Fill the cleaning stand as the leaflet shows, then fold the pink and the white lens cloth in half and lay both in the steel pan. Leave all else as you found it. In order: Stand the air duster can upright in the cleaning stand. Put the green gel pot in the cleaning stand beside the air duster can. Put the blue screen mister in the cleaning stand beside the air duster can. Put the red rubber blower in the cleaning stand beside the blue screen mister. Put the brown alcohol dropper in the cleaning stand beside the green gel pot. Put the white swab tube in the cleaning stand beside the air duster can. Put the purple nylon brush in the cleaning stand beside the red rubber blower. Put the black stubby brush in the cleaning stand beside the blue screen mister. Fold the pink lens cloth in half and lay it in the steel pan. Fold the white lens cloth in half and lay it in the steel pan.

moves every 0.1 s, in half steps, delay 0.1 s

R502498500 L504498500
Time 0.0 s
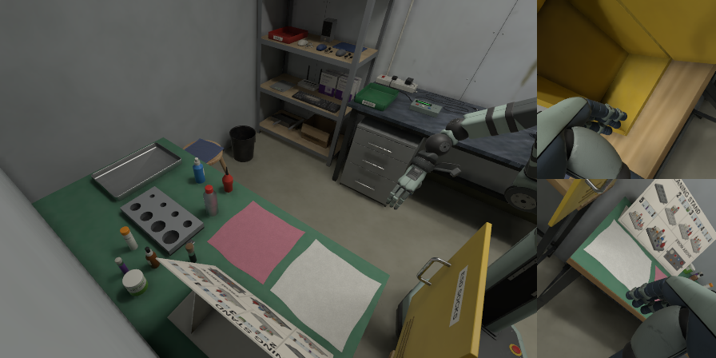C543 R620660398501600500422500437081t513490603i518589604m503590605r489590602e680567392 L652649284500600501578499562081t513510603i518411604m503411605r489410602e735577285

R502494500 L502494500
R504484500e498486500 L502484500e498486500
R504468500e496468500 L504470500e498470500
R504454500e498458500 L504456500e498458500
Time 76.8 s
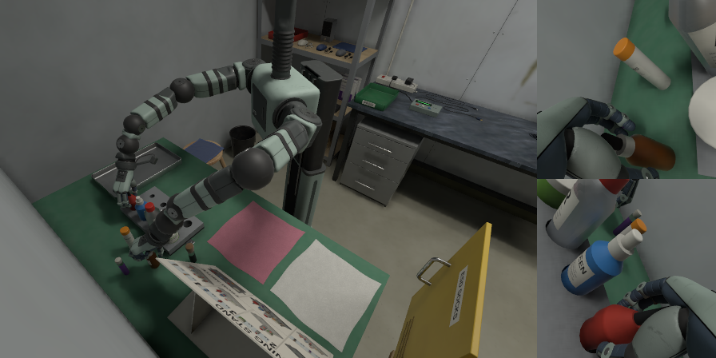C543 R382683410499600498486498401038t513516604i520567605m506566605r491536547e423613489 L415687357500600500599500511044t513488605i520431605m505432605r492466555e496593356

R504464504t500491500i500505500m500506500r500499504 Lt500497500i500505500m500505500r500500501
R502438506t500496500i500501500r500499505 L502498502t500496500i500505500m500505500
R502418510r500499504 Lt500494500i500506500m500506500
R503408520r500499504 Li500506500m500505500
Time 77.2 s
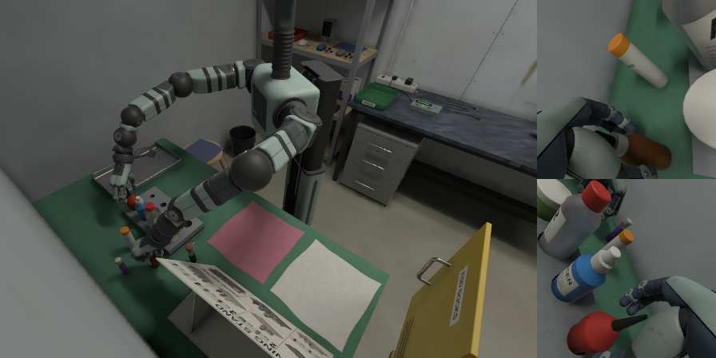C543 R382673410498600498486498401055t513506604i520573605m506573605r491534553e421609491 L415688357500600500599500511034t513484605i520437605m505438605r492466556e495594356

R503406534 Lt500495500i500505500m500505500
R500414554498504500500e484458560 Lt500496500i500506500m500505500
R502428572498508500500e484470574 L502494504t500501500i500506500m500505500
R500448588500514498500e486482586 L502480504t500492498i499504499m500503499r500500499
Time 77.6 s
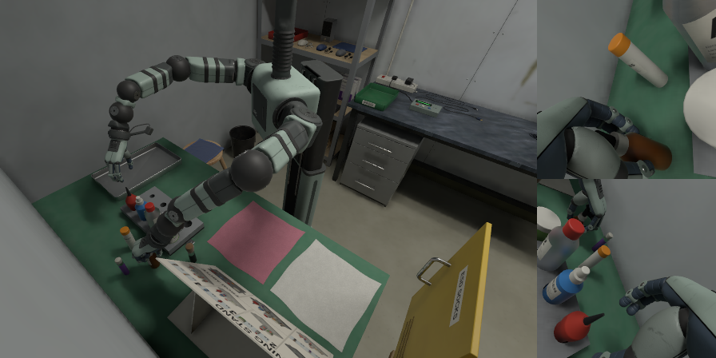C543 R382654419498600498484497401055t513506604i520573605m506573605r491533556e419597501 L416688357500600500599500511026t513481605i520443606m505443606r492466556e495594356

R501468596502522498500e491488592 L502458502t501481494i499507497m500506497r500500497
R501484600500524498500e497494596 L502430504t503472490i499510496m499509495
R501492604500520498500e503502596 L506410510t503474491i499511496m499510495r500500497
R501498604500518498500e509506592 L513412524500508500500i498513496m500512495
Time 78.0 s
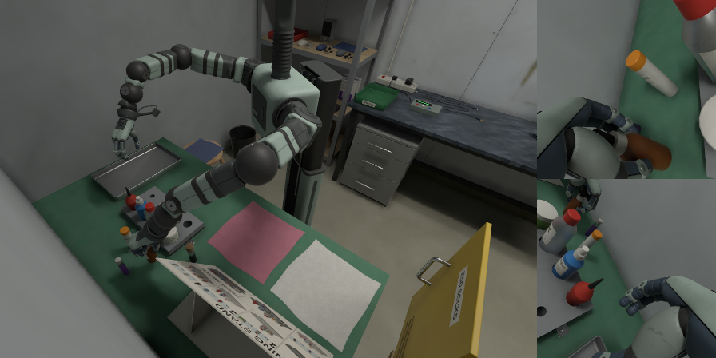C543 R382648439499600498469498405055t513506604i520573605m506573605r491533556e417594523 L416677357500600500599500511023t513478604i520443605m505443605r492466553e498589356

R501500604502516500500e514508584 L521430539500516500500m500512496r500500498
R499500604502516498500 L523456543500524500500r500500498
R499500602500518498500 L523476543500532500500
R499500600500518498500 L525490549500538498500r500500498e516500494
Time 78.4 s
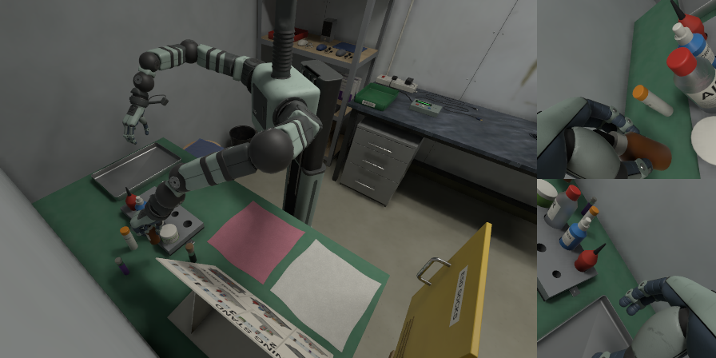C543 R382648462499600499457499410055t513506604i520573605m506573605r491533556e420596543 L420664365500600500600500497023t513478604i520443605m505443605r492466551e505581356

R501500602502518500500 L528494555500538498500
R501502602502522500500 L530498557500538500500r500499498
R501504600500526498500 L530500557502538500500
R499508594500518498500 L529504553502538500500
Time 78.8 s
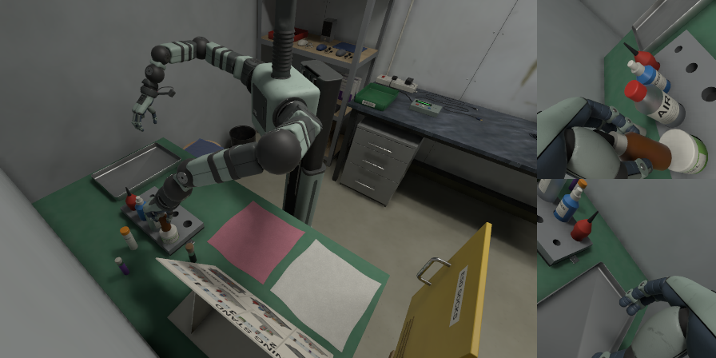C543 R382648484499600499443499418055t513506604i520573605m506573605r491533556e429597561 L426663377500600499595500469023t513478604i520443605m505443605r492465549e509580355

R500514584500508500500 L525506545500538500500r500499499
R500520558 L521506537500538500500
R501522530 L519510535500534500500
R502514510502500500500 L523530541500522500500
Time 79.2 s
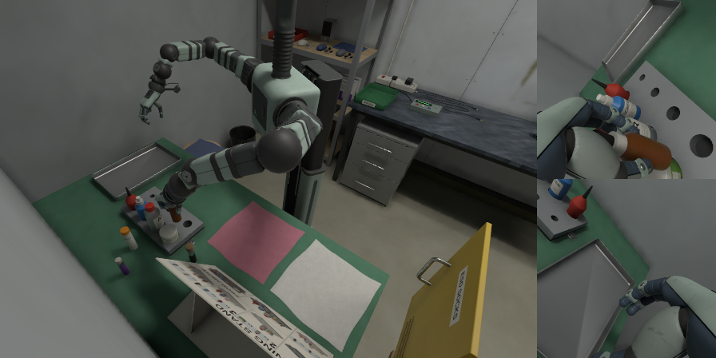C543 R382652500500600499438499422055t513506604i520573605m506573605r491533556e438600572 L431665386500600499582500443023t513478604i520443605m505443605r492464547e509580355

L525550543
L517550528502502500500
L510542510
L504524502500500500500
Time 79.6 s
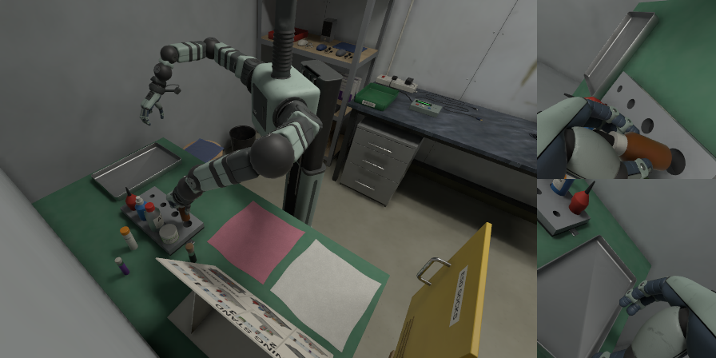C543 R382653500500600500438500422055t513506604i520573605m506573605r491533556e438601573 L435674393500600500578500437023t513478604i520443605m505443605r492464547e506583355

hold
hold
hold
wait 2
R502500498 L502500496
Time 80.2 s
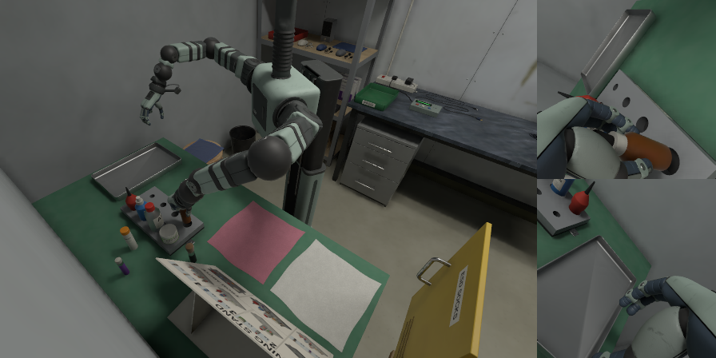C543 R382653500500600500438500422055t513506604i520573605m506573605r491533556e438601573 L435677393500600500578500438023t513478604i520443605m505443605r492464547e504585355

hold
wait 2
L502500500
L502504500
L502508500
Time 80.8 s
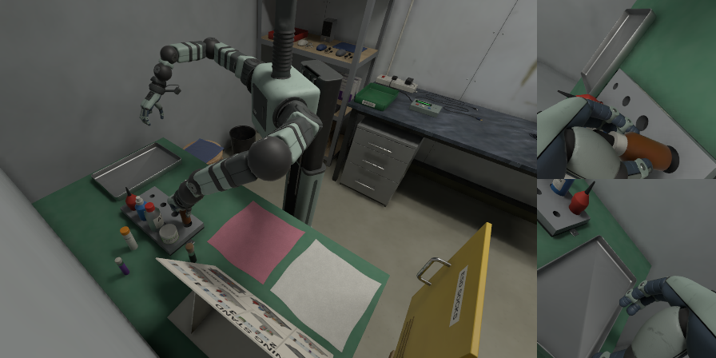C543 R382653500500600500438500422055t513506604i520573605m506573605r491533556e438601572 L435677393500600500578500438023t513478604i520443605m505443605r492464547e504585354

L504508500
L504508500
L502508502
L500508502
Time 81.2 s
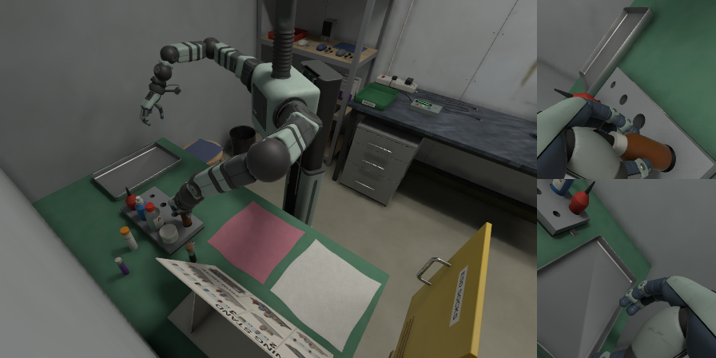C543 R382653500500600500438500422055t513506604i520573605m506573605r491533556e438601572 L435679393500600500578500438023t513478604i520443605m505443605r492464547e504586354

L498508500
L498508500
L500508500
L502510500
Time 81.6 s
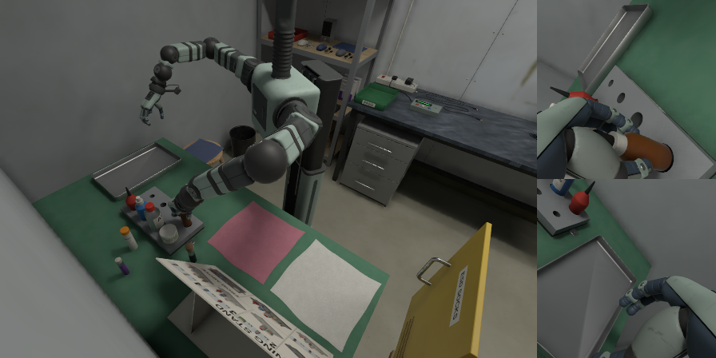C543 R382653500500600500438500422055t513506604i520573605m506573605r491533556e438601572 L434681393500600500578500438023t513478604i520443605m505443605r492464547e502587355

L504510500
L502510500
L502510500
L502510500
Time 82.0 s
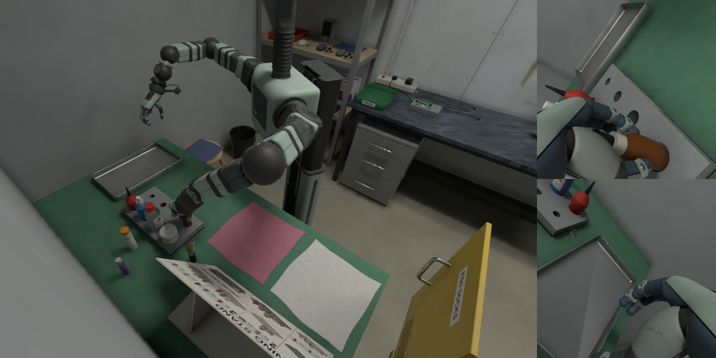C543 R382653500500600500438500422055t513506604i520573605m506573605r491533556e438601572 L434684393500600500578500438023t513478604i520443605m505443605r492464547e501589355

L502510500
L502510500
L502508500
L502508500
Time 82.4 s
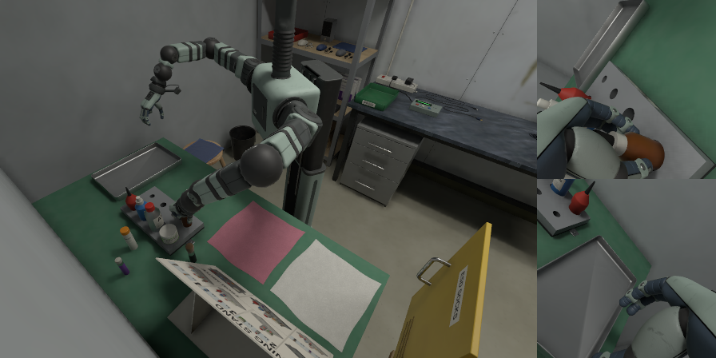C543 R382653500500600500438500422055t513506604i520573605m506573605r491533556e438601572 L434686393500600500578500438023t513478604i520443605m505443605r492464547e500590355

L502498500
hold
hold
hold
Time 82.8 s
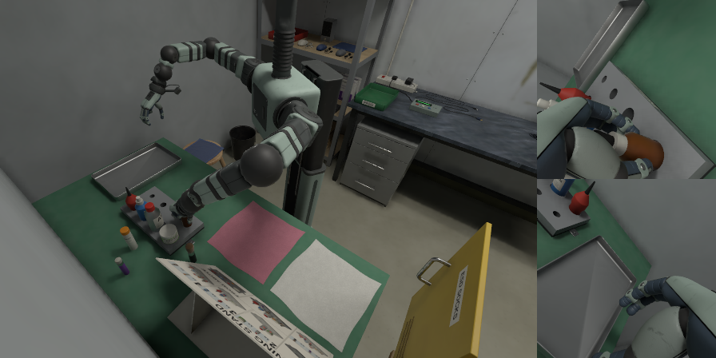C543 R382653500500600500438500422055t513506604i520573605m506573605r491533556e438601572 L434686393500600500578500438023t513479604i520443605m505444605r492464547e500590355

hold
hold
Lt502487497i499507499m500506498
Lt500499500i500501500m500501500
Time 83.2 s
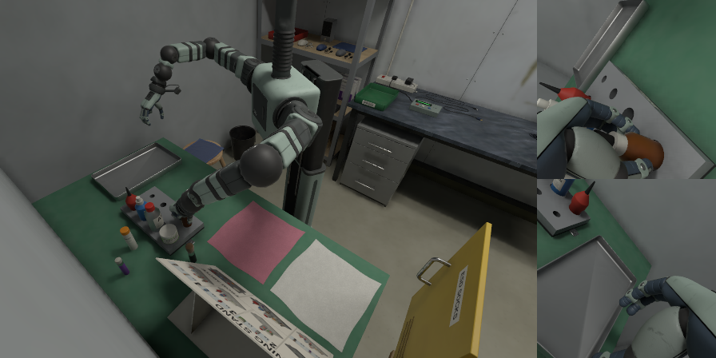C543 R382653500500600500438500422055t513506604i520573605m506573605r491533556e438601572 L434686393500600500578500438023t513479604i520443605m505444605r492464547e500590355

Lt500501500i500499500m500499500
hold
Lt500500499i500499500m500499500
Li500499500m500499500
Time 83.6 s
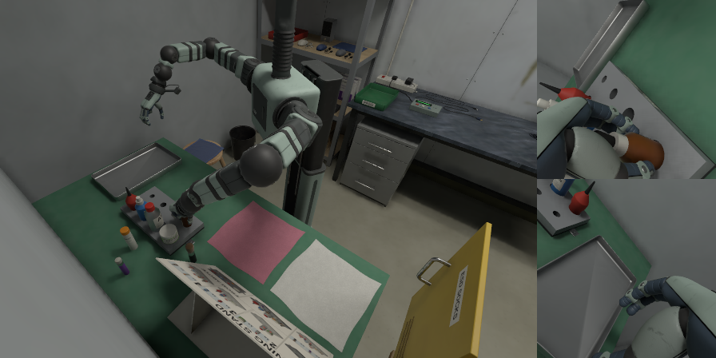C543 R382653500500600500438500422055t513506604i520573605m506573605r491533556e438601572 L434686393500600500578500438027t513481604i520442605m505442605r492464547e500590355

Lt500503500i500496500m500496500
Lt500504500i500496500m500495500r500501503
Lt500503501m500497500r500501504
Lt500501500r500501505
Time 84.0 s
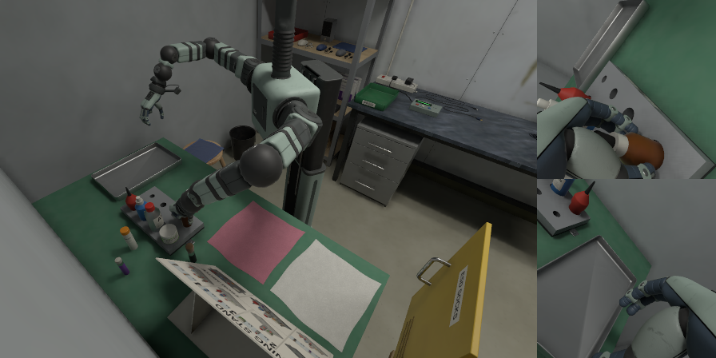C543 R382653500500600500438500422055t513506604i520573605m506573605r491533556e438601572 L434686393500600500578500438034t513484604i520438605m505438605r492465549e500590355

Lt500502500i500497500m500497500r500501505
Lt500502500
hold
Lr500500501
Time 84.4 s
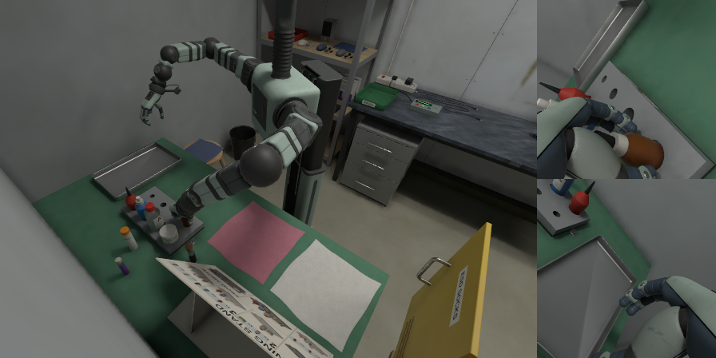C543 R382653500500600500438500422055t513506604i520573605m506573605r491533556e438601572 L434686393500600500578500438038t512486604i520435605m505435605r492466555e500590355

L502490500
L502474500
L502448500
L498424498
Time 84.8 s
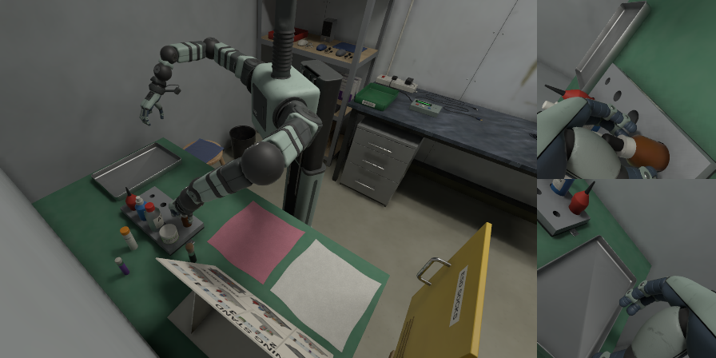C543 R382653500500600500438500422055t513506604i520573605m506573605r491533556e438601572 L434682393500600500578500438039t512487604i520435605m505435605r492466555e501588355

L488408494
L474404487
L453414477t500503500i500497500m500497500
L433432466t500504500i500495500m500496500
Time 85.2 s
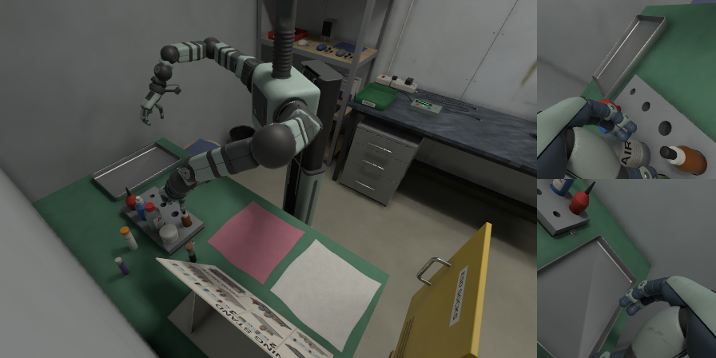C543 R382653500500600500438499422055t513506604i520573605m506573605r491533556e438601572 L430663391500600500578500438040t512487604i520435605m505435605r492466555e506578356

L419456460
L411478455
L407494453
L407504453
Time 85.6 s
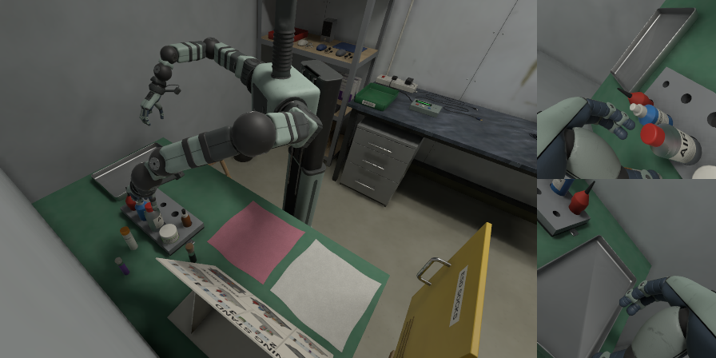C543 R382654500500600500438500422055t513506604i520573605m506573605r491533556e438601572 L411655382500600500578500437047t512490604i520430605m505431605r492466555e496576362

L415520458
L427540462
L449548473
L478544485
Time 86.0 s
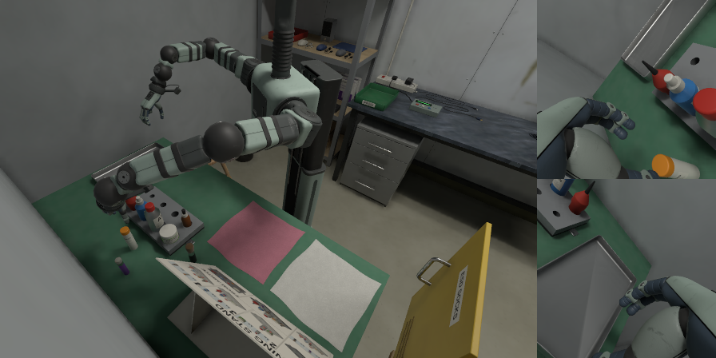C543 R382654500500600500438500422055t513506604i520573605m506573605r491533556e438601572 L393661374501600500578499437047t512490604i520430605m505431605r492466555e479587370

L498528494
L504512498
hold
hold
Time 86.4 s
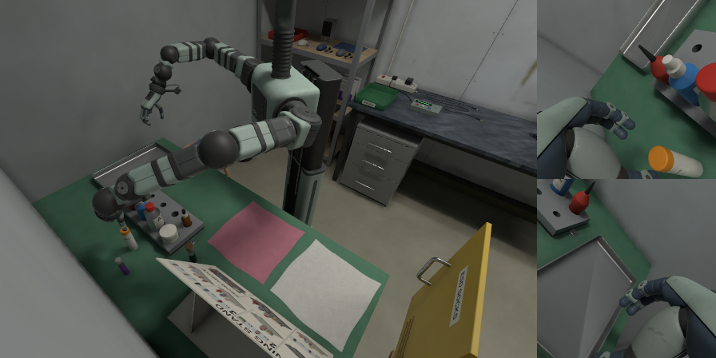C543 R382653500500600500438499422055t513506604i520573605m506573605r491533556e438601573 L391667373500600500578500437047t512490604i520430605m505431605r492466555e475594372

hold
L506516498
L508534498500498500500
L508552498
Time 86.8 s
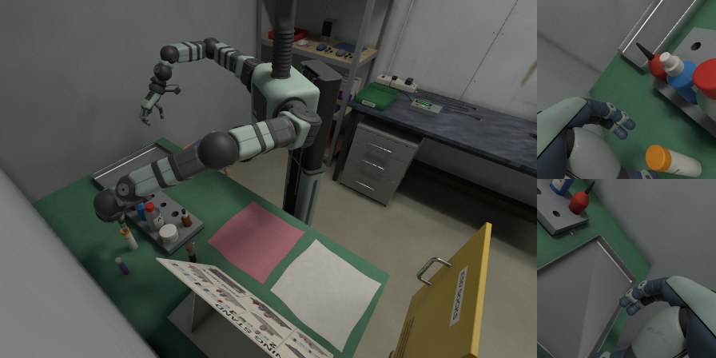C543 R382653500500600500438500422055t513506604i520573605m506573605r491533556e438601573 L392669373500600500578500438047t512490604i520430605m505431605r492466555e475594372

L506560498t500497500i500502500m500502500
L504554498t500495500i500505500m500505500
L504538500
L504520500t500496500i499501500m500501500
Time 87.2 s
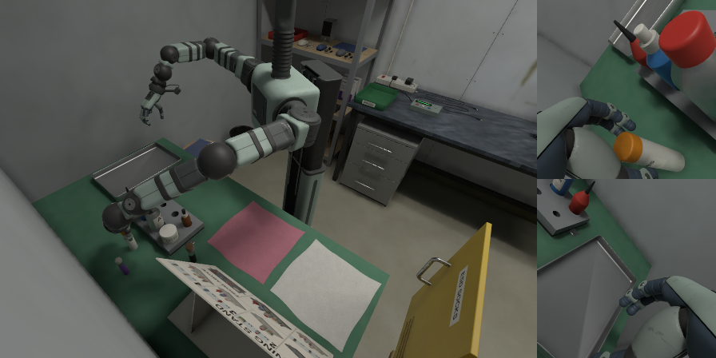C543 R382654500500600500438500422055t513506604i520573605m506573605r491533556e438601573 L392681372500600500579500438041t512487604i520433605m505434605r492466555e474602372

Lt501489499i499505500m500505499r500500499
Lt500499500i500501500m500501500r500500501
Lt500495499i500505499m500505499r500500499
Lt500501500i500502500m500501500r500500501
